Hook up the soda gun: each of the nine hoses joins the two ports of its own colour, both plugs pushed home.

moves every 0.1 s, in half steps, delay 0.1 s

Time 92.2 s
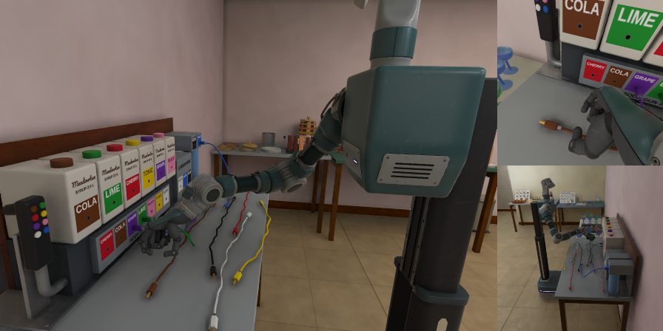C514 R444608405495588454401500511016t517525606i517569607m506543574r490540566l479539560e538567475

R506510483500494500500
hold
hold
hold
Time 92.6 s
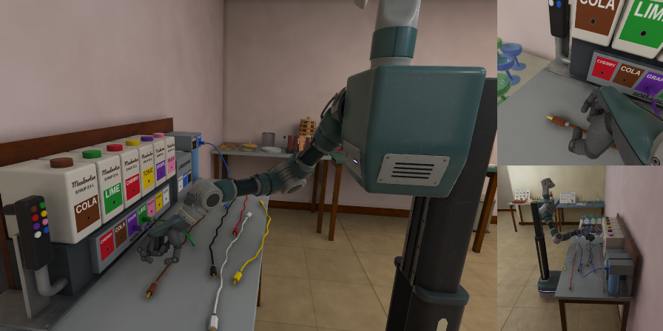C514 R445609404496588453400500509016t517525606i517569607m506543574r490540566l479539560e537567474

hold
hold
R502500499
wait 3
R501508487
R501518474500498500500
R498530462
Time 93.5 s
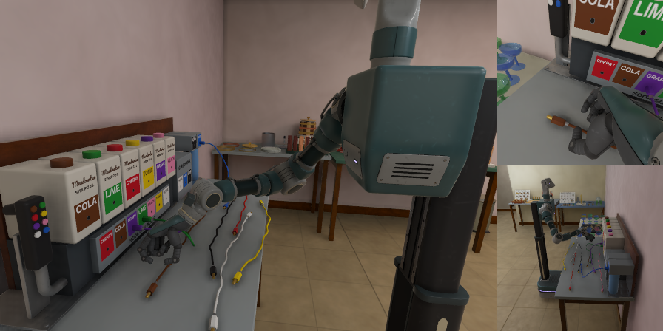C514 R445612401497588453400501508016t517525606i517569607m506543574r490540566l479539560e537568472

R497534458500496500500
R501536468
R498530479
R501524487
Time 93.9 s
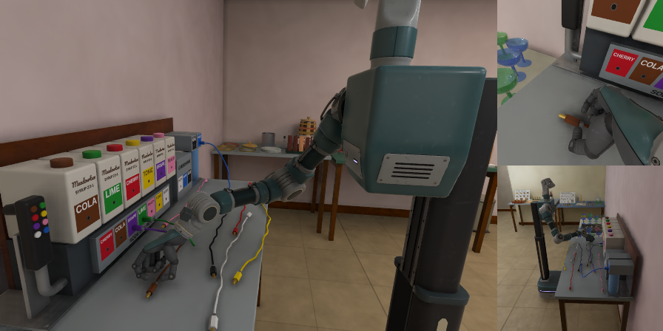C514 R444619394498588453400501506016t517525606i517569607m506543574r490540566l479539560e536572466

R502516493
hold
hold
hold
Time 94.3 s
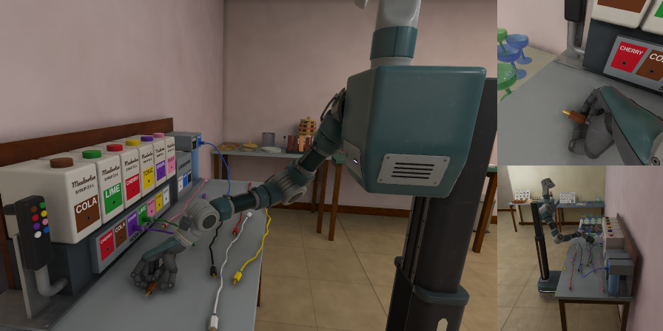C514 R444621394497588453400501506016t517525606i517569607m506543574r490540566l479539560e536572465

R503502497t501505500i501495500
hold
Ri500495500
Rt500502500i500495500
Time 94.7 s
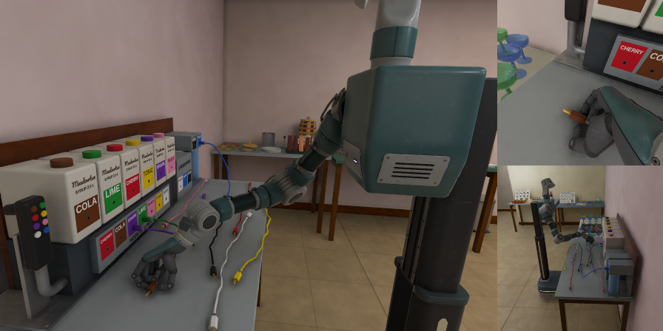C514 R444621394497588453400501506010t518529606i518565607m506543574r490540566l479539560e536573465

hold
Rt500502500i501495500
Rt500503500i500500501
Rt500502499i501497499
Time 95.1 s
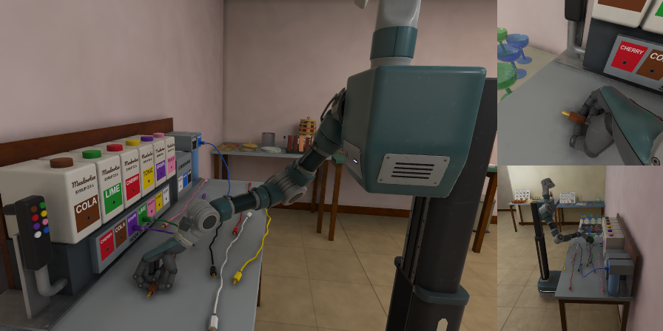C514 R444621394497588453400501506007t518530607i518561608m506543574r490540566l479539560e536573465

Rt501511495i502489494m500500497r500500497l500500498
Rt502518490i504482489l500500497
Rt502516492i503485491m500500497r500500497l501500497
Rt501511495i502491496m500500497r500500497l501501497
